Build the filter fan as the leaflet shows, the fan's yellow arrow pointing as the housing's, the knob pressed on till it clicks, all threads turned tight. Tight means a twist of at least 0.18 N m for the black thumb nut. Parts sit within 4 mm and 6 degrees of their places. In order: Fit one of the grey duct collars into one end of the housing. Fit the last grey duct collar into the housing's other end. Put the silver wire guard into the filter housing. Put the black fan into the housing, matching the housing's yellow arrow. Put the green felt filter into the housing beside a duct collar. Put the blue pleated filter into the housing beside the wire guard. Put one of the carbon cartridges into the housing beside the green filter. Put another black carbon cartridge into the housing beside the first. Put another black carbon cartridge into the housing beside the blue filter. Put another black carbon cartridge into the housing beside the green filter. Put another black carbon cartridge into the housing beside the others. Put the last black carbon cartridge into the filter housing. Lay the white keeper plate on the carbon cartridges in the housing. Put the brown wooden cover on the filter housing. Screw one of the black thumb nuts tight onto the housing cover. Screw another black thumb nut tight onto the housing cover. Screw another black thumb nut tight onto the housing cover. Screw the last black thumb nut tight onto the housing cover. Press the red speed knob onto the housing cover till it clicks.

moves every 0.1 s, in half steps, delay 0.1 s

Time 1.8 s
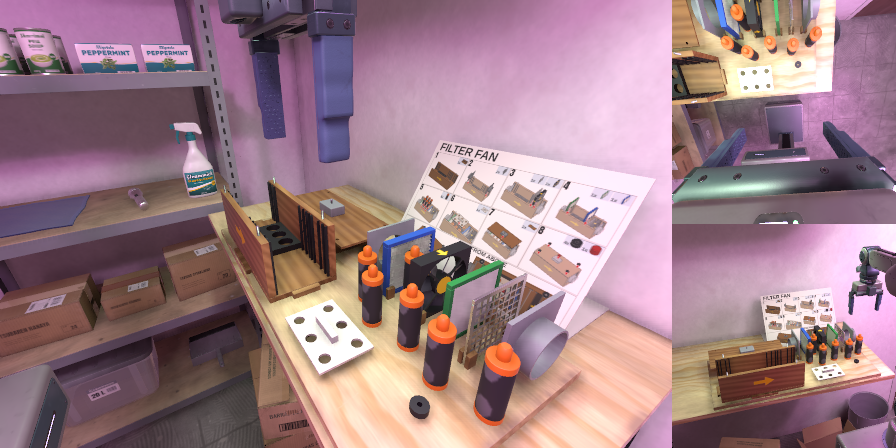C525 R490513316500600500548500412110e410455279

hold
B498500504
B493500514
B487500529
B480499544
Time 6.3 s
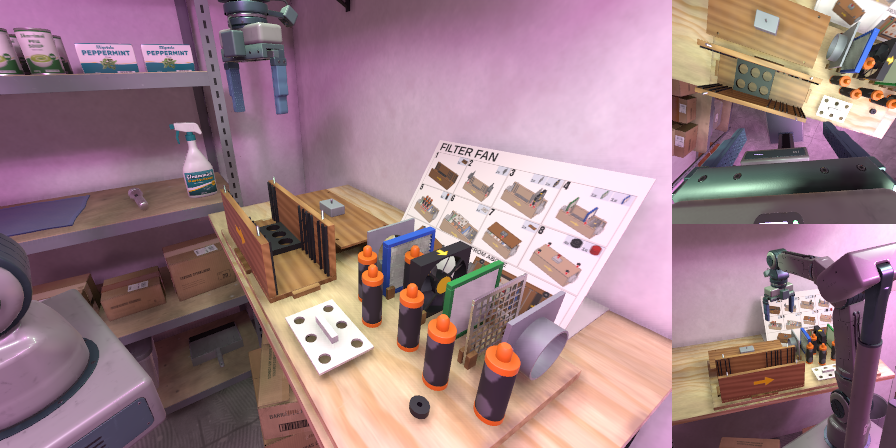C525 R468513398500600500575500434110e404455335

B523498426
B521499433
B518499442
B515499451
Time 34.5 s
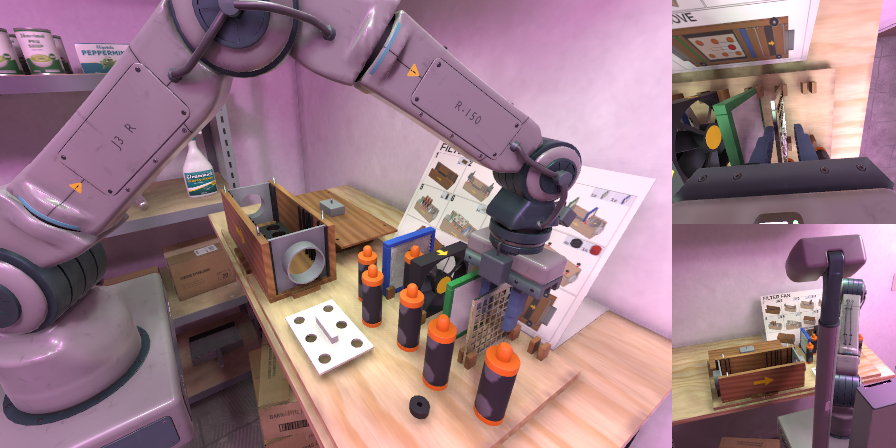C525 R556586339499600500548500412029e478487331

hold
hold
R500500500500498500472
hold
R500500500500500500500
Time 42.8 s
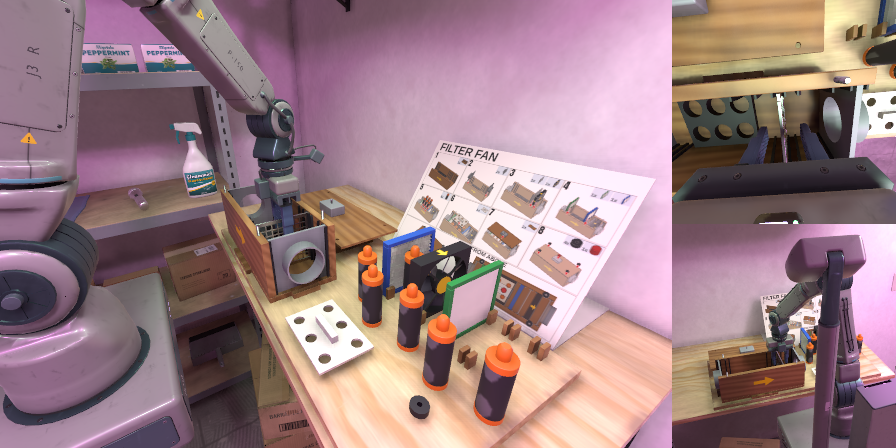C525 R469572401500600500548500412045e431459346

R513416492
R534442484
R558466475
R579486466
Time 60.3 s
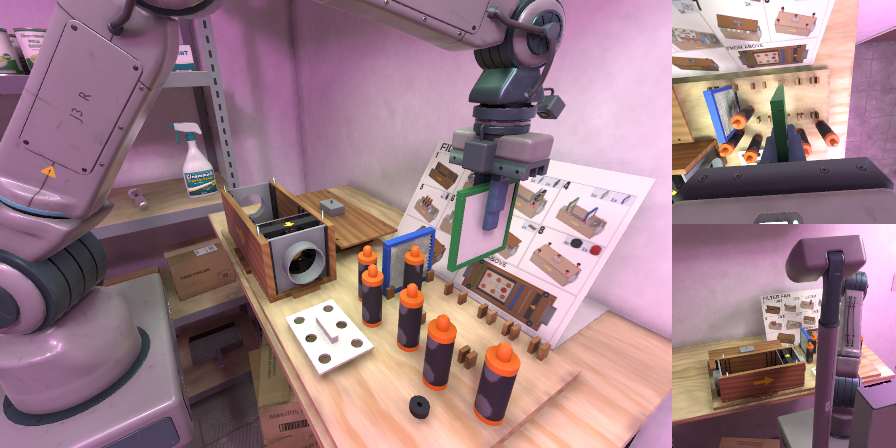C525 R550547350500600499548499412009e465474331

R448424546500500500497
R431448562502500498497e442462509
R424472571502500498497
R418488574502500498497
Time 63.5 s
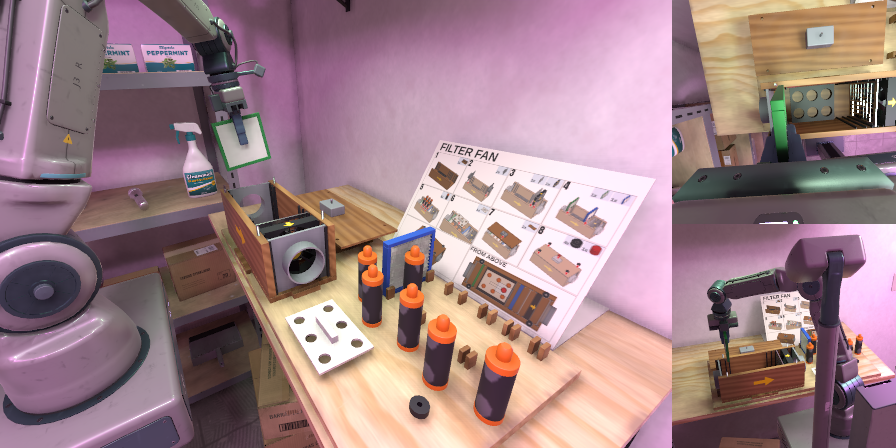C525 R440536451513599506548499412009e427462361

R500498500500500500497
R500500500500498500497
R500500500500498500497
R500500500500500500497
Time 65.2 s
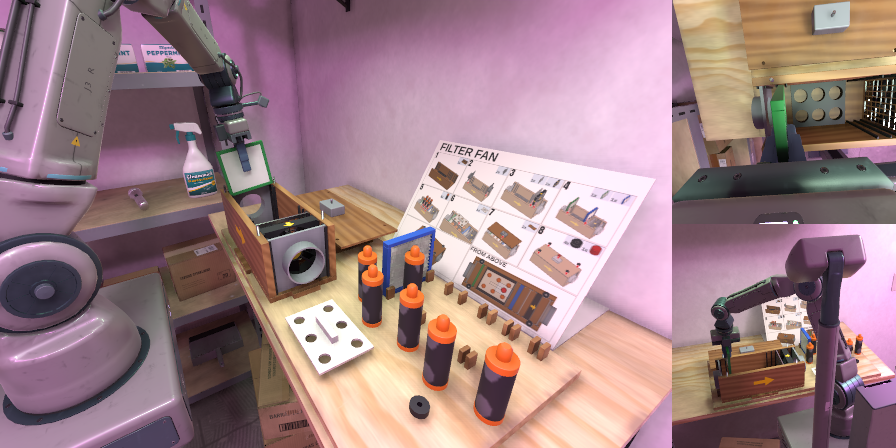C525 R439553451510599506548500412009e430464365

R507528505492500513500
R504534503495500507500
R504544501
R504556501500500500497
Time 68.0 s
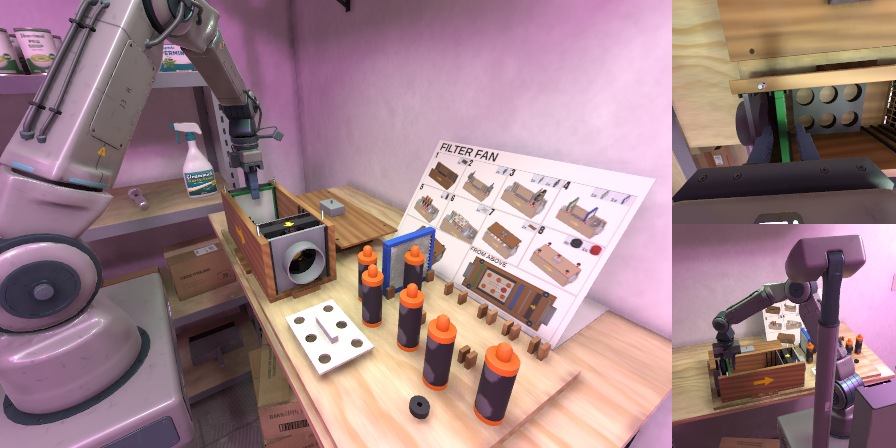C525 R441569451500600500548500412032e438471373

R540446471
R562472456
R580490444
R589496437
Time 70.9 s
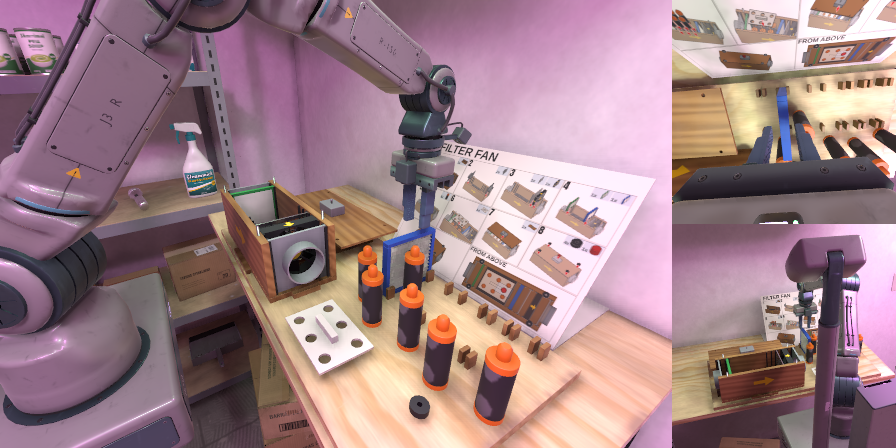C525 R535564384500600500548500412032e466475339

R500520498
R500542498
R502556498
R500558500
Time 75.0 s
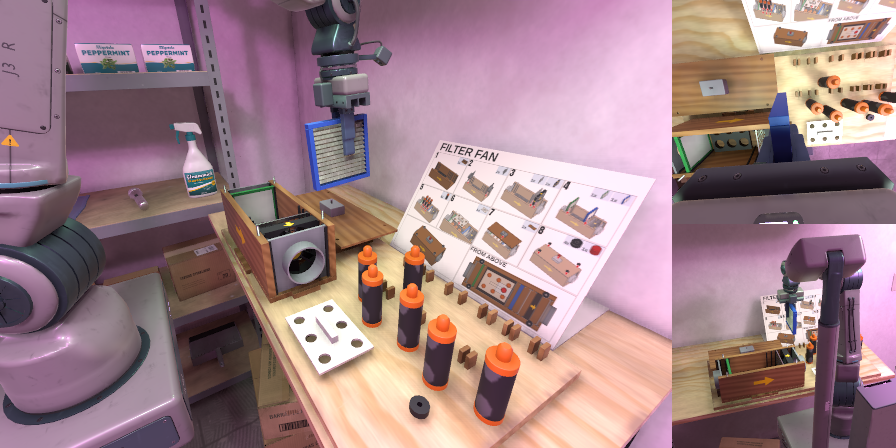C525 R500532397507600503548499412016e431457338

R398498537504500497500
R400498537503500494500
R407500536
R419502530503500496500
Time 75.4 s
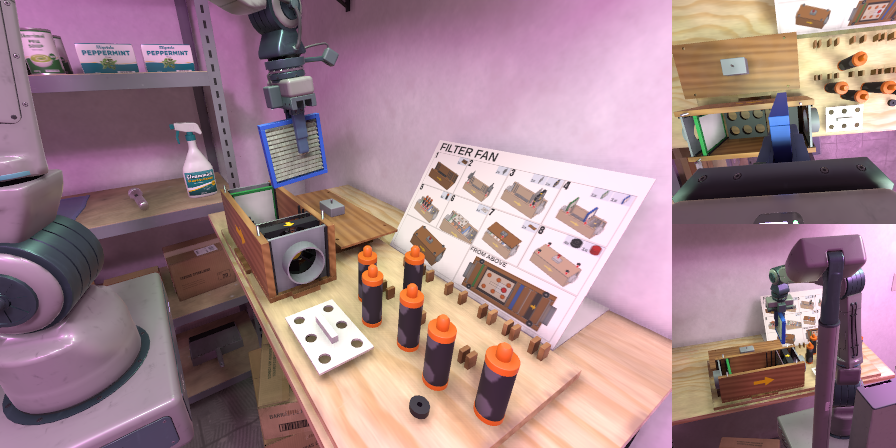C525 R479532405510599505547500412016e417454337

R447510519
R470516510
R489514505
hold
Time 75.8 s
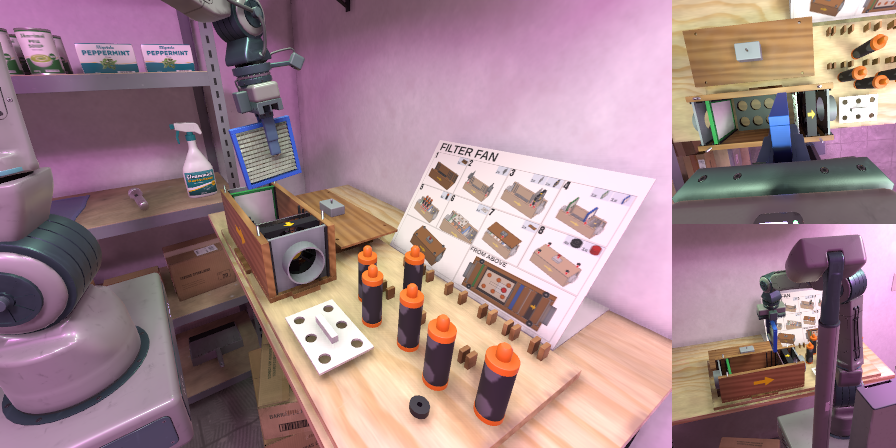C525 R466534410512599506547500412016e410454336

hold
hold
hold
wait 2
R500526500500498500500
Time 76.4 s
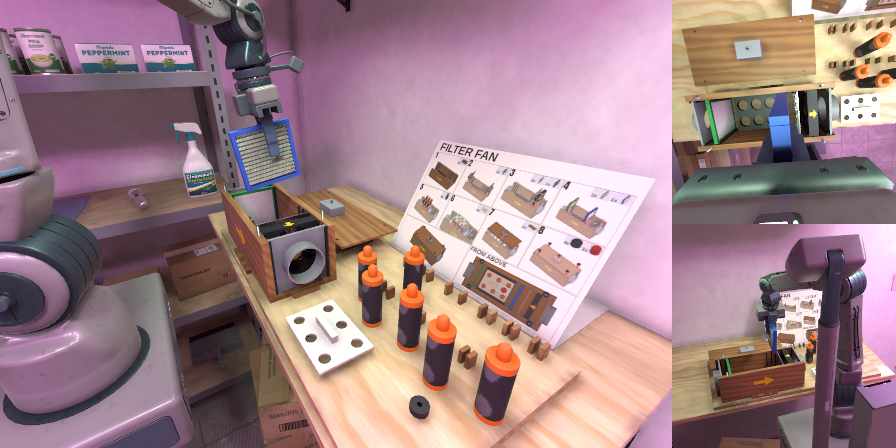C525 R466535410512599506547500412016e411454336

R500552500
R500564500
R500560498
R500548498
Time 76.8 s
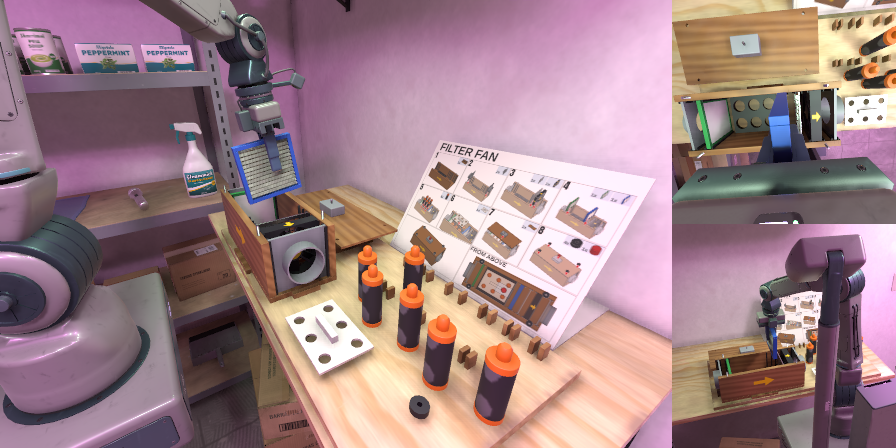C525 R466544410512599506548500412016e414454338

R500534500
R496520499
R494512497497498504500
R498514498494500511500
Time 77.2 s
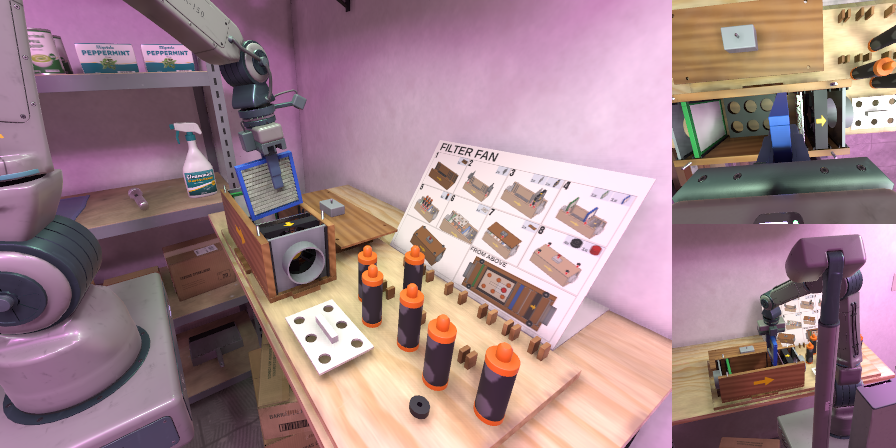C525 R466552410512599506548500412016e417455339

R506520503492500517500
R508528503490500517500e560514516
R506530503492500511500e553514513
R506538503
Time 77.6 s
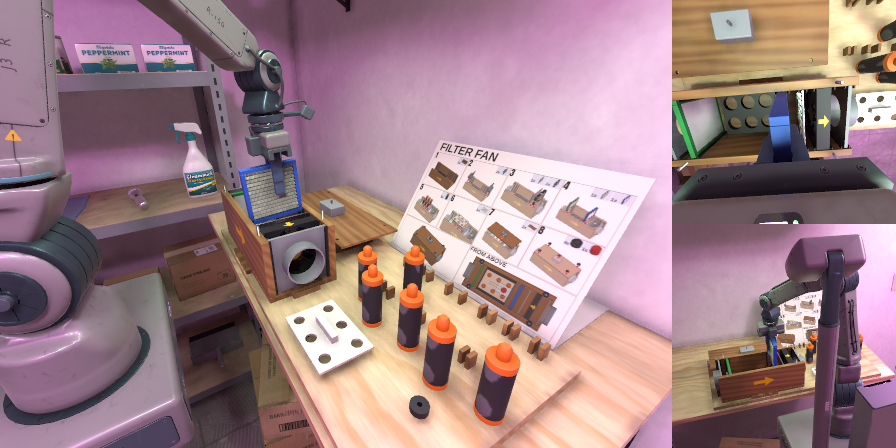C525 R466556410502600501548500413016e426456342

R504550503
R502564500
R500570500
R500570500
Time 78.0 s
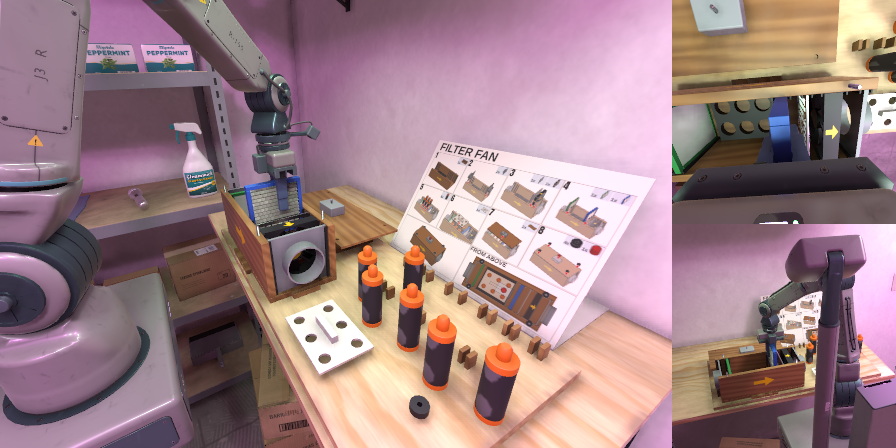C525 R467566411501600499548499413016e434459345

R500564500
R500548500
R500534500
R500520498
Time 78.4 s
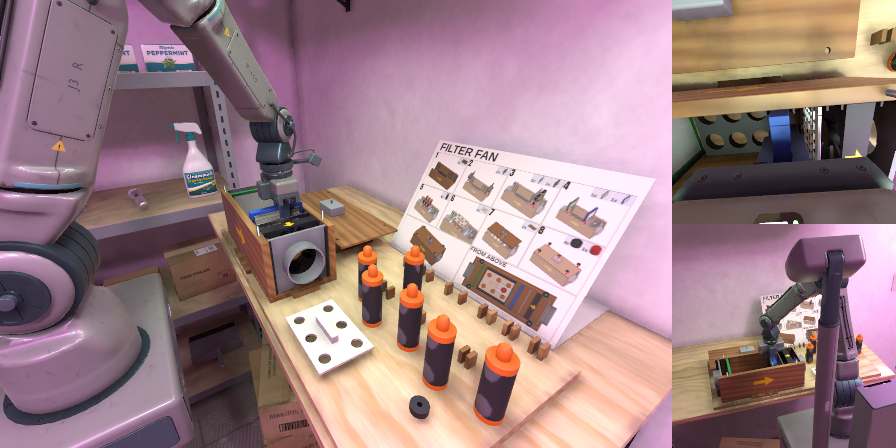C525 R467580411501600499548499413016e441463350

R500512500
hold
hold
hold
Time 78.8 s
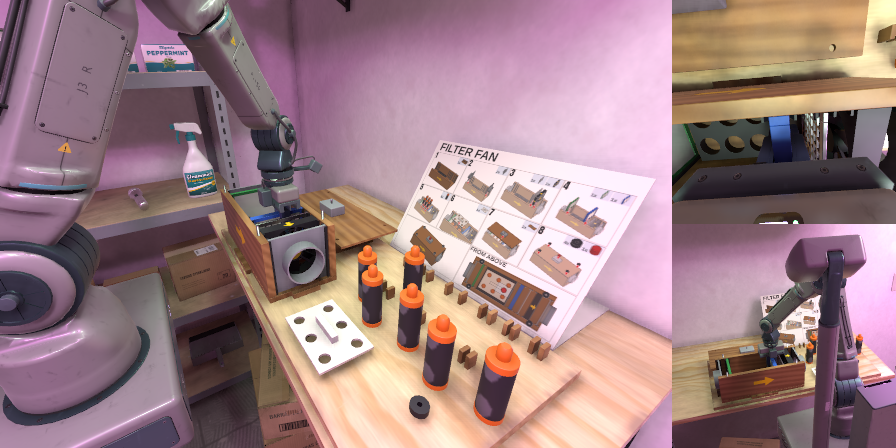C525 R467583411500600499548499413016e443464351

R500502500502500500510
R500502500502500500509
R500502500500500500500
hold
hold
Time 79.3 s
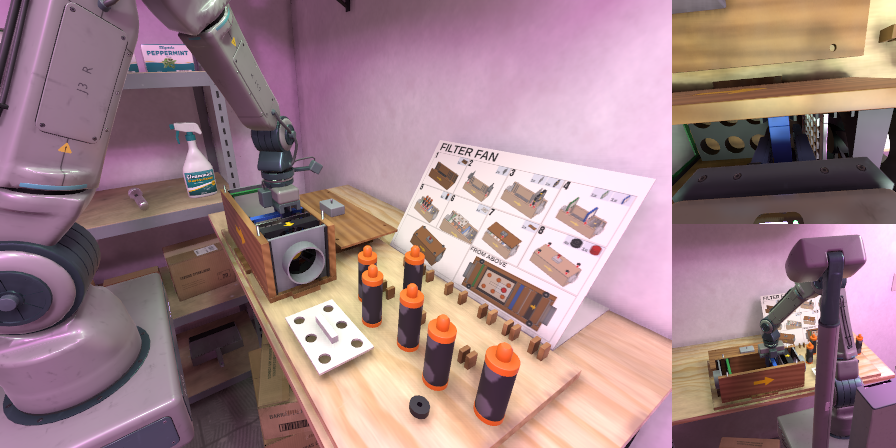C525 R467583411500600500549500413025e443464351

hold
R500476498500500500508
R500452500
R500420500
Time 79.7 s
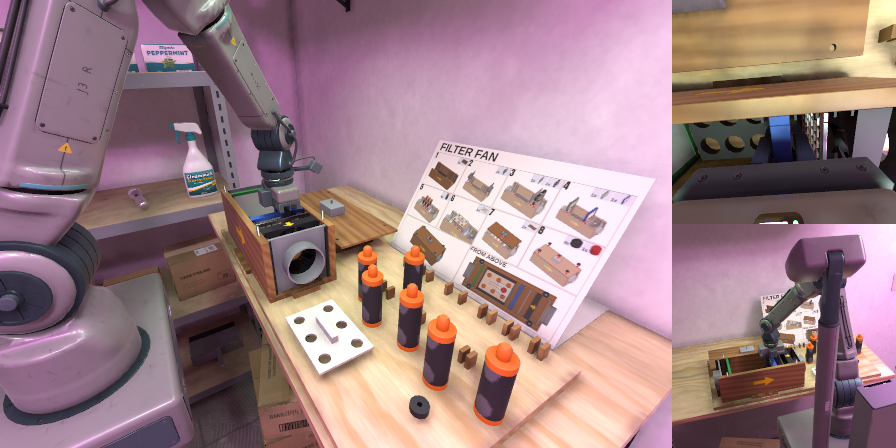C525 R467582411500600500548500413026e442464351

R502402498
R507404493
R518420482
R541448467
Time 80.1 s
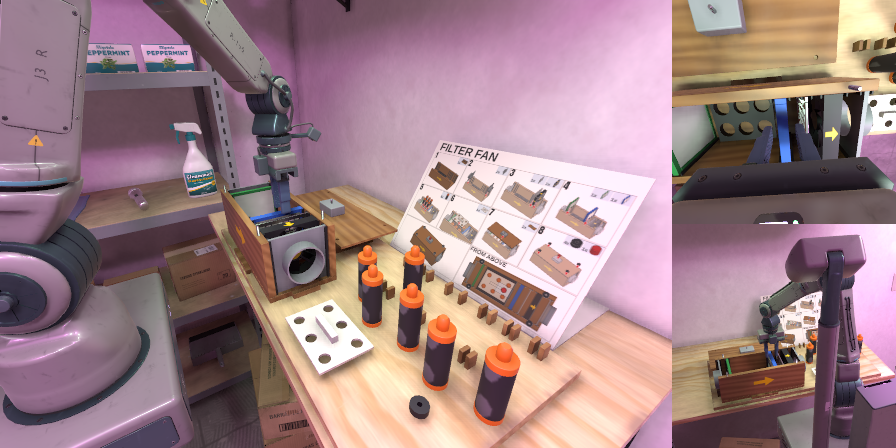C525 R468563410500600500548500413033e432458344

R563472450
R579492434
R586498429
R588500427e527506477
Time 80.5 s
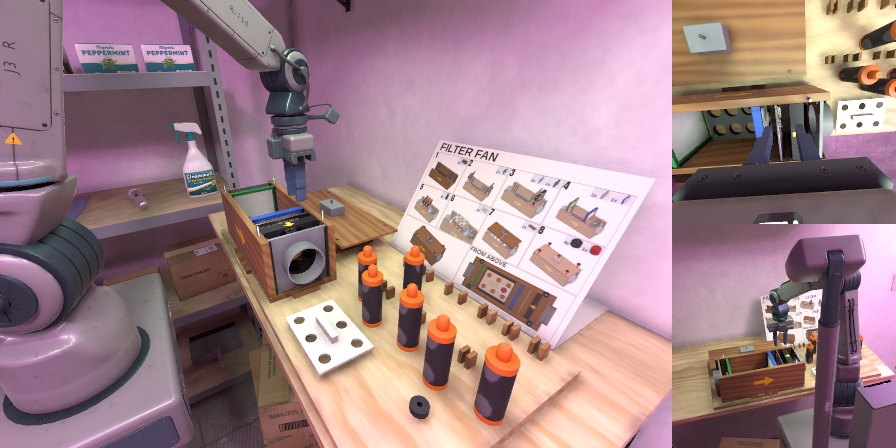C525 R479556400500600500549500413033e430457340

R588500427e533508476
R589500425
R586502427
R575514437
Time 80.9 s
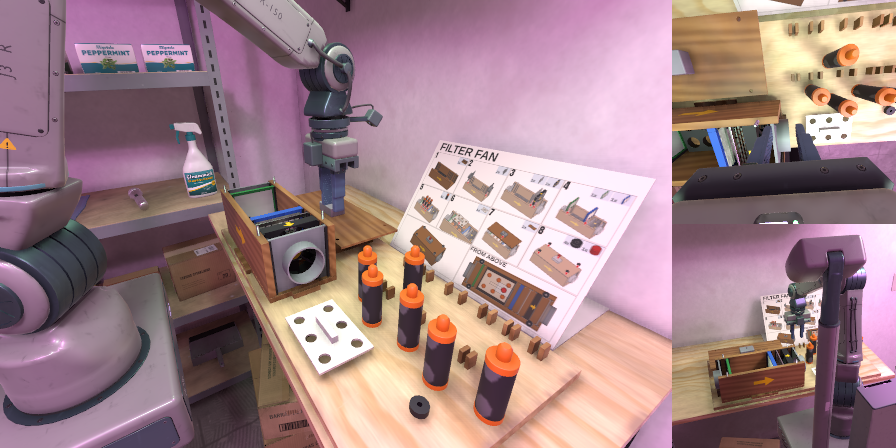C525 R498555385500600500549500413033e436459335

R559526451
R536538470
R516542486
R504528497
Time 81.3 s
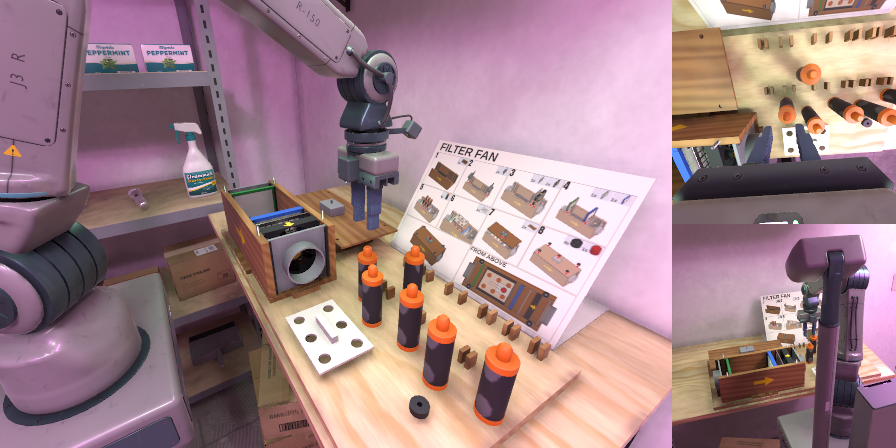C525 R511560374500600500549500413033e444462333

hold
R500500500
hold
hold
hold
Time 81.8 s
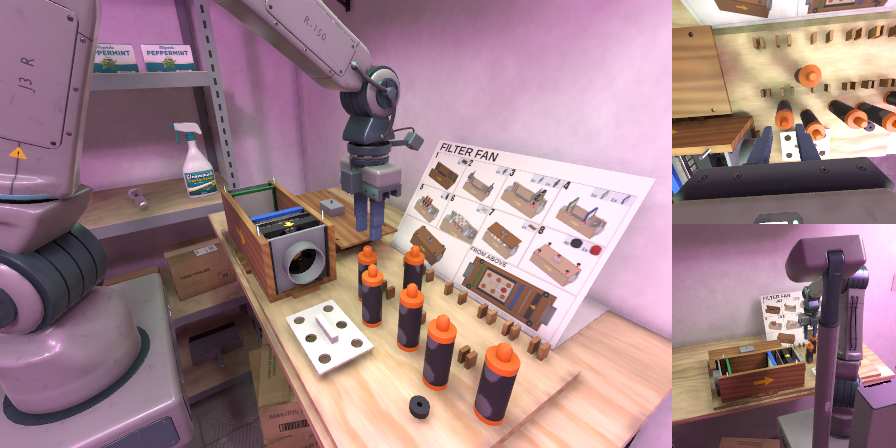C525 R511564373500600500549500413033e446463333

hold
R498512498500502500500
R498524498
R498532498
R498534498
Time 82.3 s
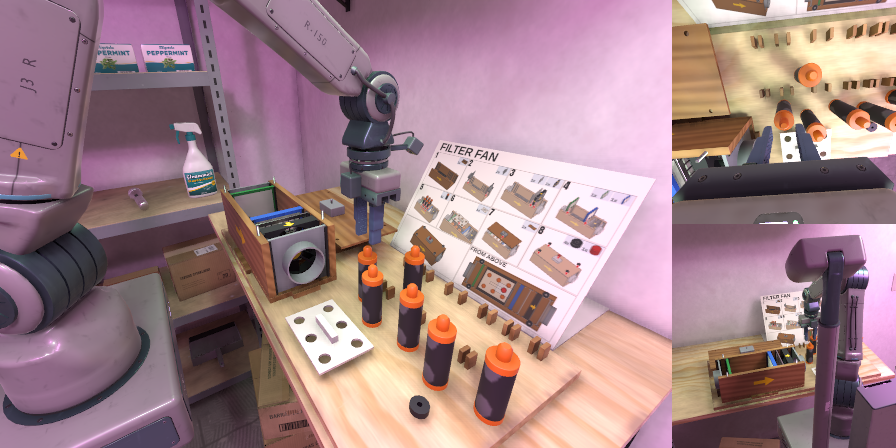C525 R511567373500600500548500412033e447463333

R498534500
R500528500
R500516500
R500506500
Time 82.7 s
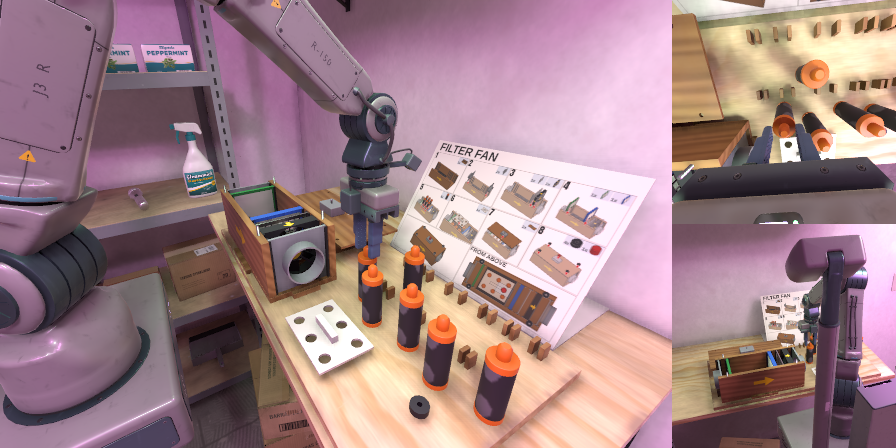C525 R511573373500600500548500412033e450465333

hold
hold
R500500500500500500468
hold
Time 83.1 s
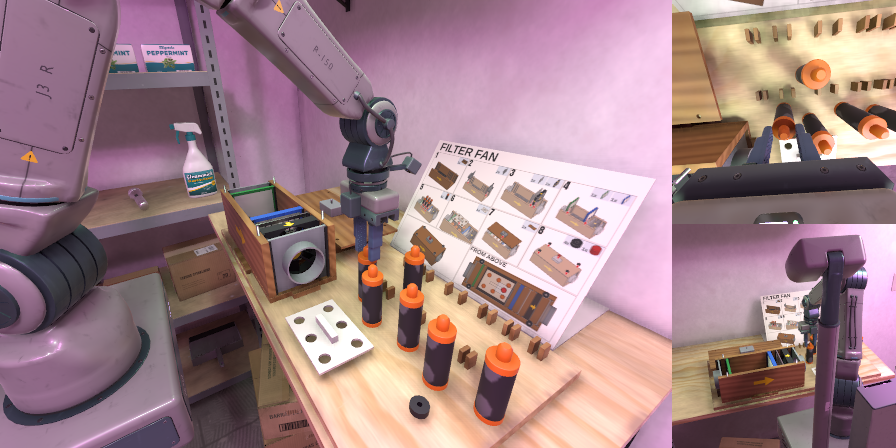C525 R511574373500600500548500412033e451465333

hold
hold
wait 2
R500478500
R500452500
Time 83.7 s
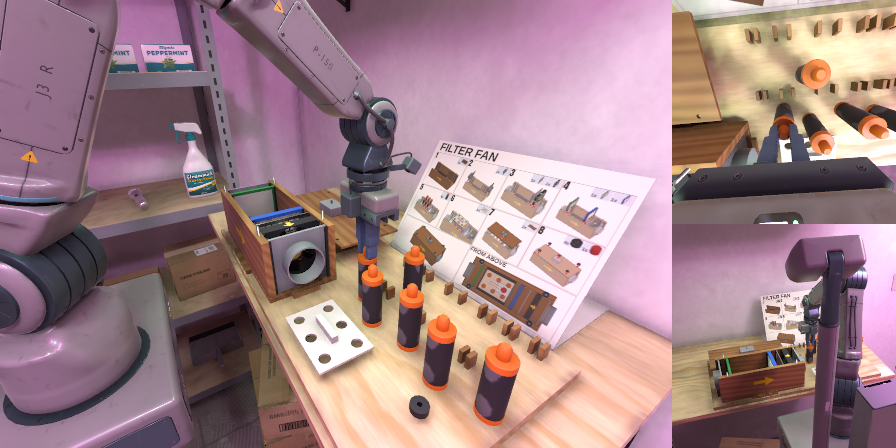C525 R511574373500600500548500412015e451465333

R500422500
R500400500
R500390500
R498388502
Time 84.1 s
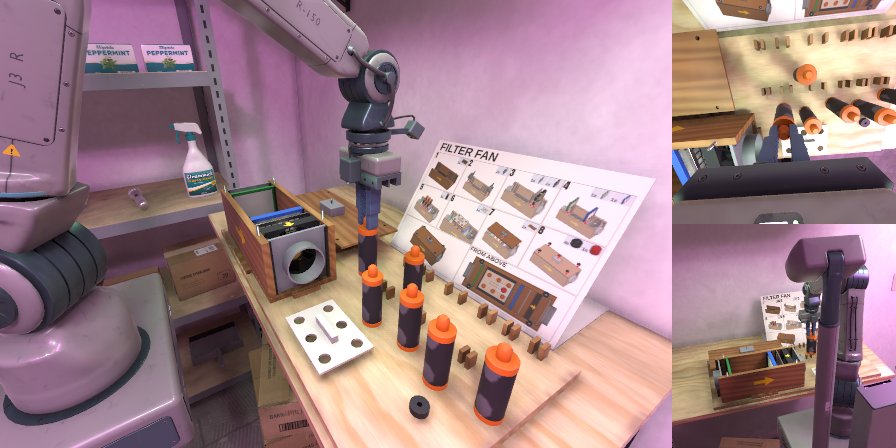C525 R511556373500600500548500412015e443461333

R493392507
R486402516
R469426536500500498500
R452452556501500496500
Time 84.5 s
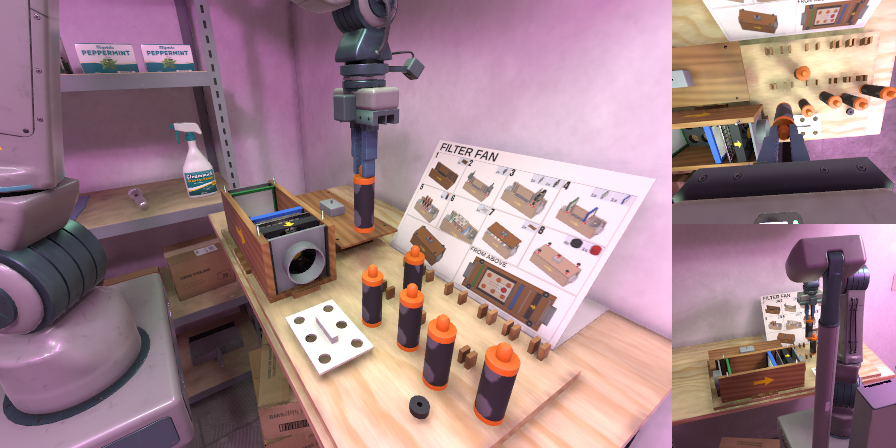C525 R508535375500600500548500412015e434458333

R438476573503500496500
R429492581503500496500
R426500585503500496500
R426502587503500496500
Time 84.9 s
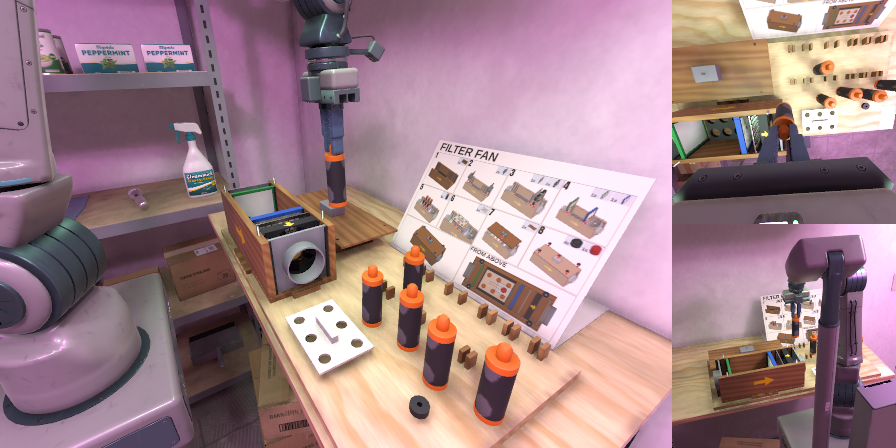C525 R495530391504600501548499412015e427456336

R426500587503500496500
R426500585503500496500
R427500583503500496500e500500512
R426500585504500497500e508502515
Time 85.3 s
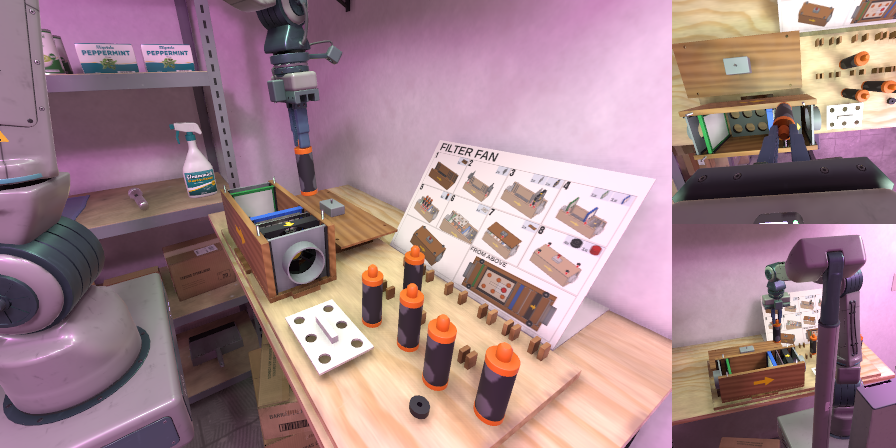C525 R479530410507600502548499412015e423456339

R426498585504500497500e513506522
R426498585503498496500
R426498585503498496500
R429502583503500496500
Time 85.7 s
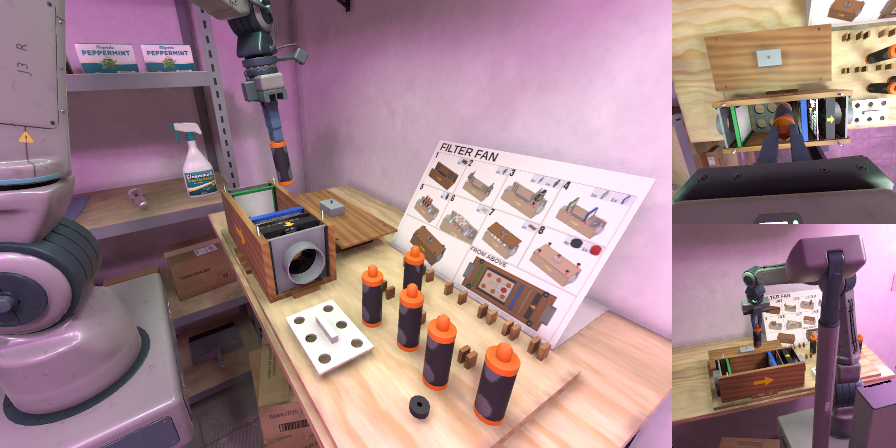C525 R464530428510599504548499412015e426457343

R438508575503500496500
R450516560504500497500
R467528536
R484534516
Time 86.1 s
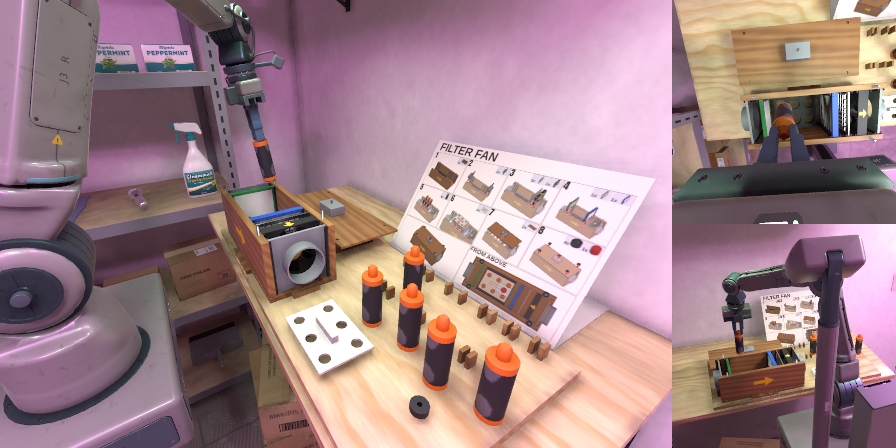C525 R452533442512599506548500412015e430460352

R495524505
R500510502
hold
hold
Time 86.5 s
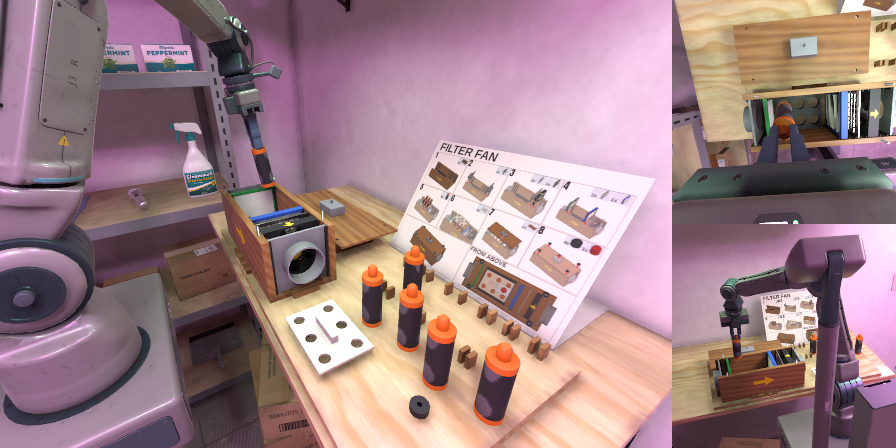C525 R450537444512599506548500412015e431461355

hold
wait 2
R498516498
R499536496500500498500
R499562496
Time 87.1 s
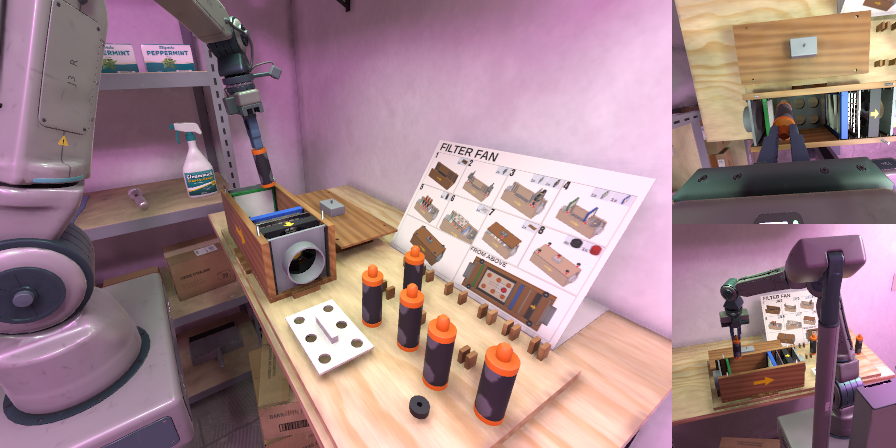C525 R450538443512599507548500412015e431461355

R500578498
R500588500
R500586500e531518526
R498570498
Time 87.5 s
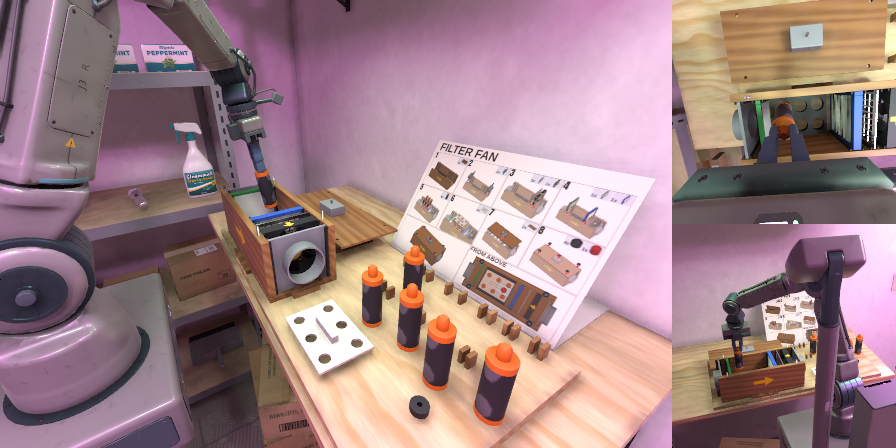C525 R450554443513599506548499412015e434463358

R500552498
R500534498
R500522500
R496514497
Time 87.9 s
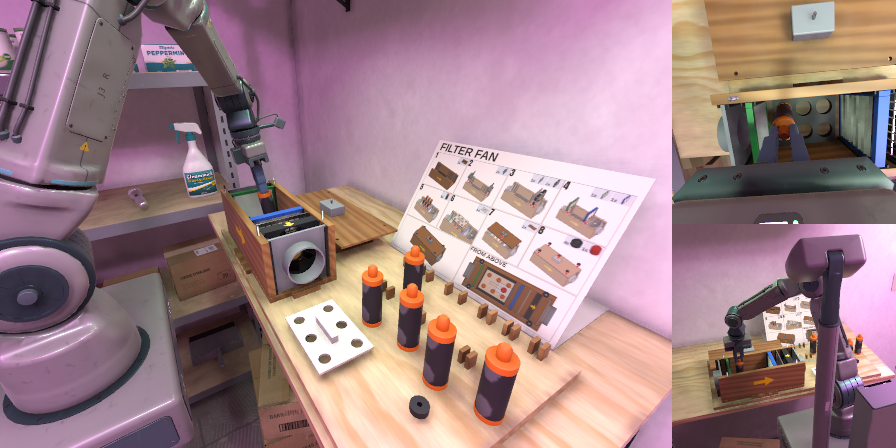C525 R450566443513599507548499412015e438465362

R494508497498498502500
R502506500495498509500
R513506506492500517500
R517512508490502517500
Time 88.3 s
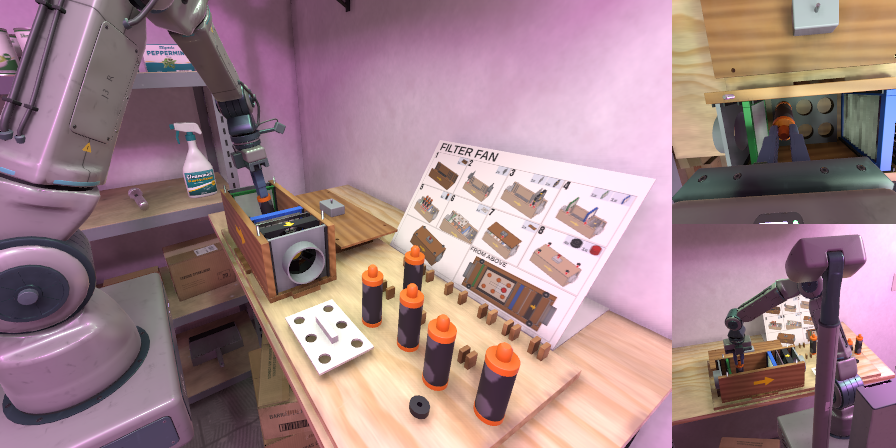C525 R450568443511599505549499413015e440467363

R515516508492500513500
R510524503495500507500
R506530501
R504530499
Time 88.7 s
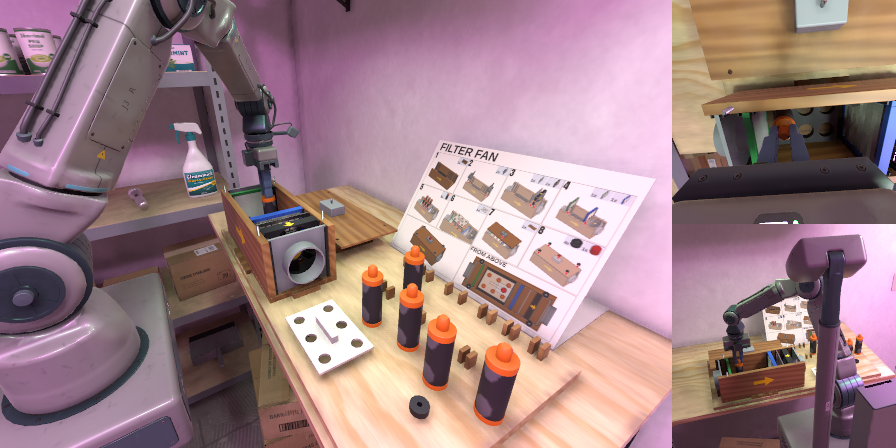C525 R452569444501600500548500413015e447471367

R502526498
hold
R502516498
R502508498
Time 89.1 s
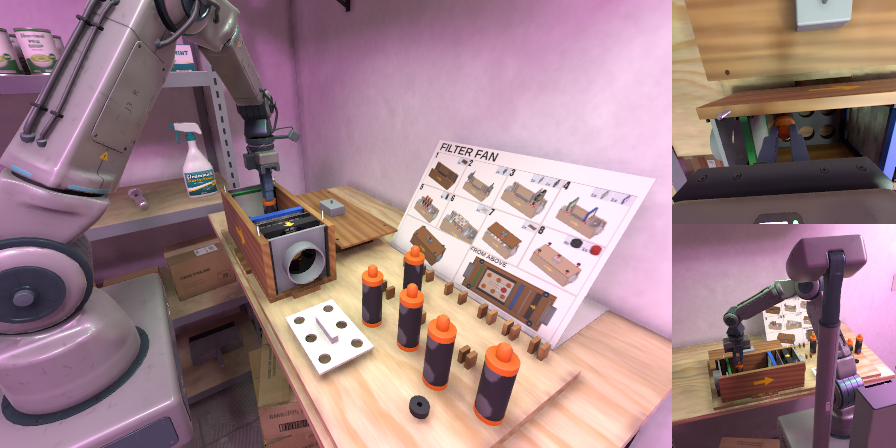C525 R453571444501600500548500412015e447472367

R502500498
R502498498
hold
hold
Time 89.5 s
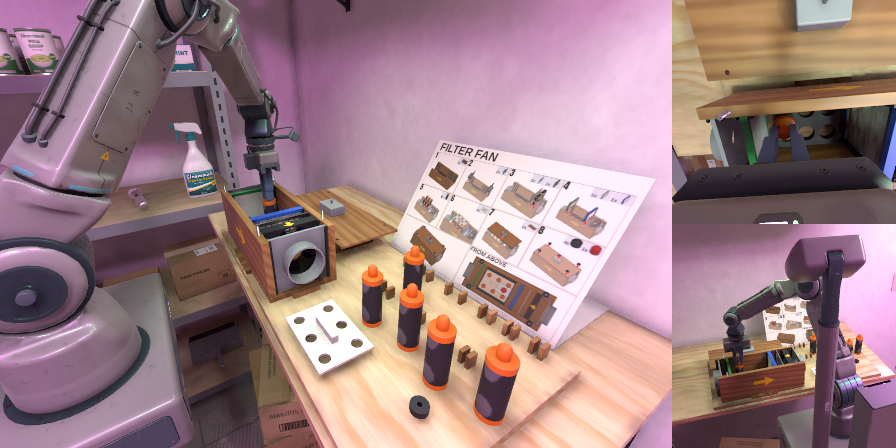C525 R453571444500600500548500412015e447472367

R502498498500500498517
hold
hold
hold
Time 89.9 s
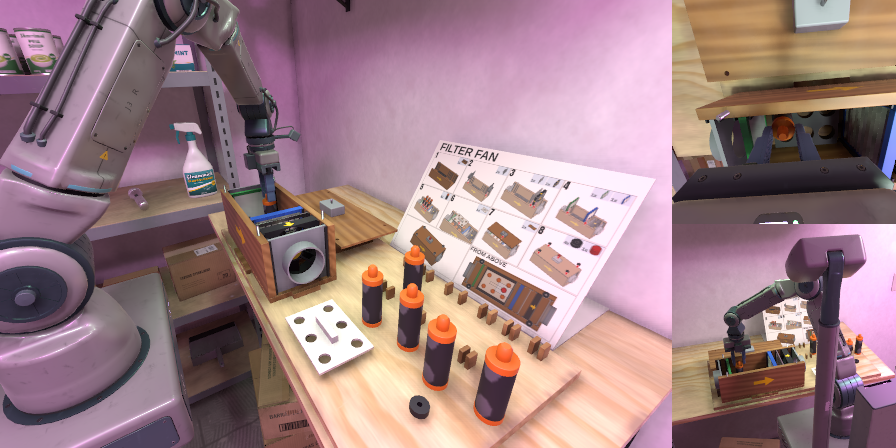C525 R453571444501600500548499412032e447471367

hold
hold
R500482500
R500460500
R505438495
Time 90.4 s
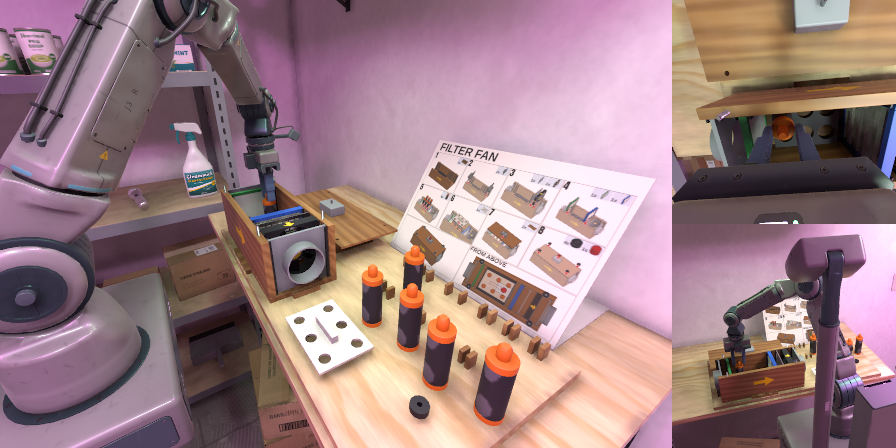C525 R453570444501600500548499412032e446471366

R514432488
R532446472
R548468456e501486458
R564486440
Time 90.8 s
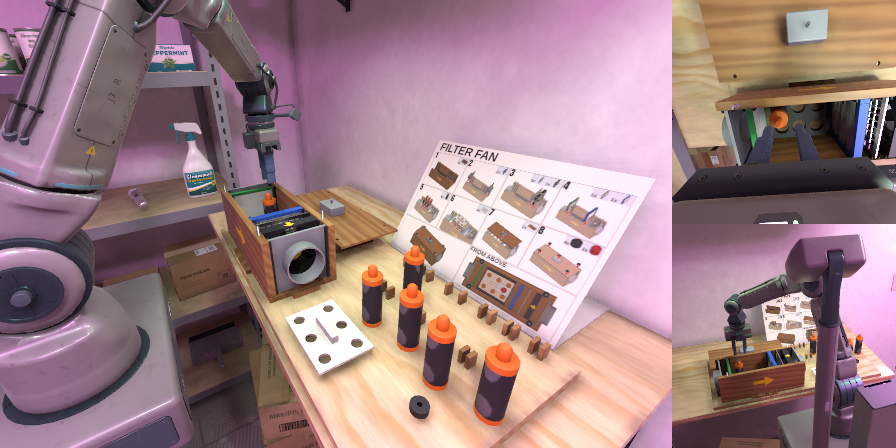C525 R456557442501600500548499413032e443467360

R576496431
R580500428
R580502426
R580500428
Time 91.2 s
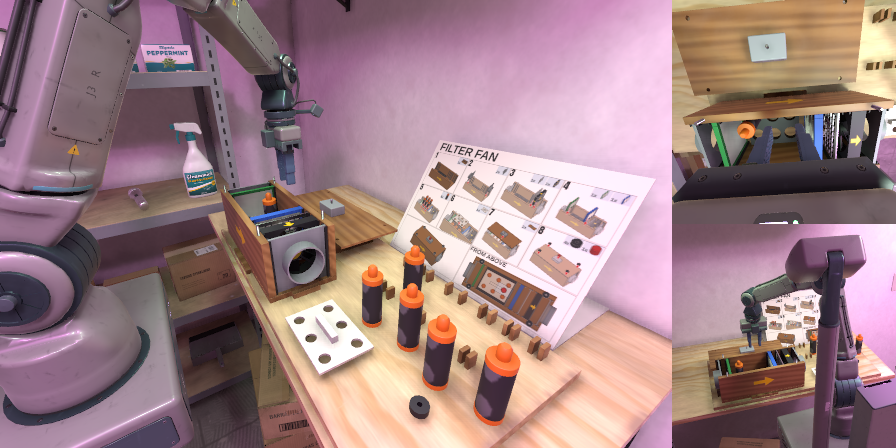C525 R471556428501600500548500412032e444464351

R578500428
R580500428e517500466
R580500428e521504466
R580500428
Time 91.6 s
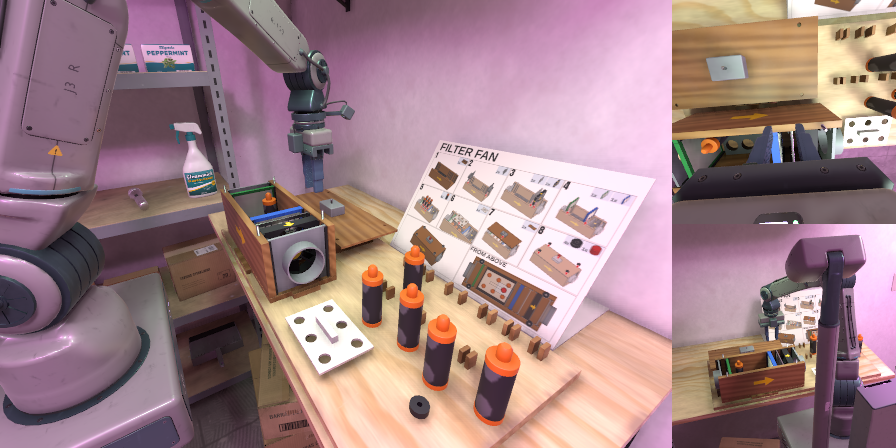C525 R488556412501600500548500412032e445463343

R578500428
R578500428
R580500428
R580500428
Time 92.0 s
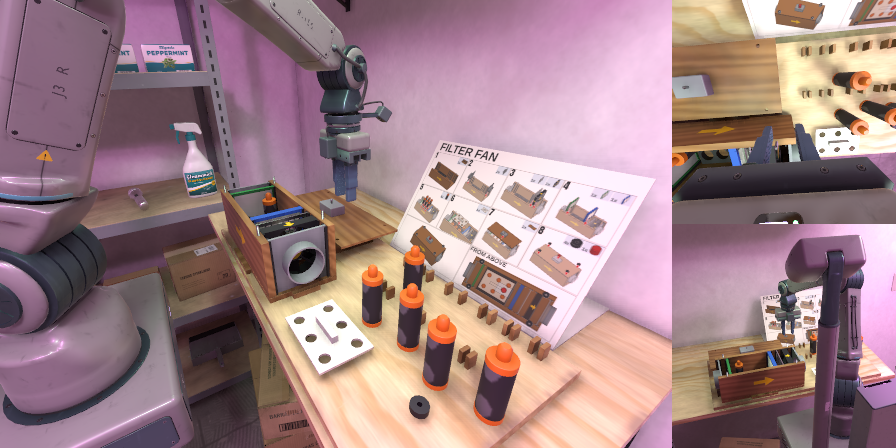C525 R504555397501600500548500413032e449464336

R580500430
R578500430
R578502432e538524471
R564514440e540526473
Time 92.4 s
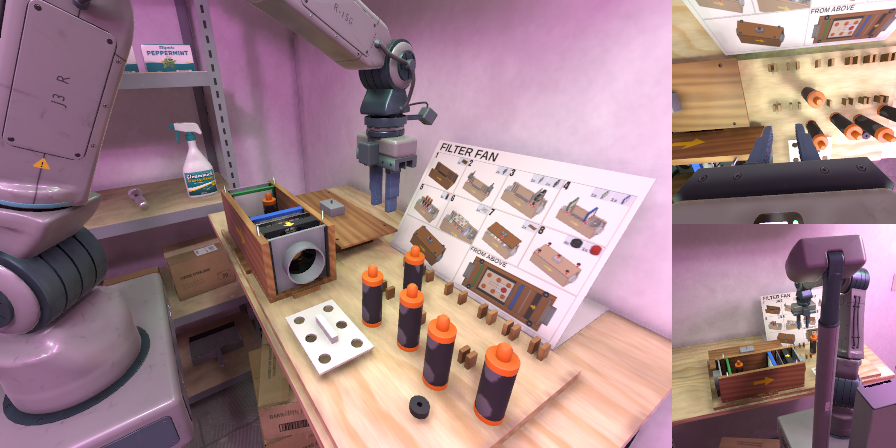C525 R521555382500600500548500413032e455467331

R548528454
R527538475500500500500
R513540490
R504526497
